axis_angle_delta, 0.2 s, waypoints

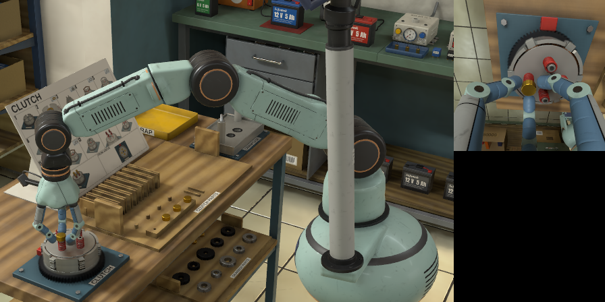R 489 427 111, 0 0 -100, -44 -90 0, 25, tips 0 -20 147, 18 10 147, -18 10 147. Base. Camera -476 1502 1049, 41 -79 -46, -88 -47 3

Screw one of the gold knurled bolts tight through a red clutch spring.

position: 0.0 0.0 0.4; rotation: 0.00 0.00 1.00 28.5; gripper: 2.5; thumb: 0.0 -0.1 0.0; index: 0.0 -0.1 0.0; middle: 0.0 0.0 0.0
base: 0.0 0.0 0.0
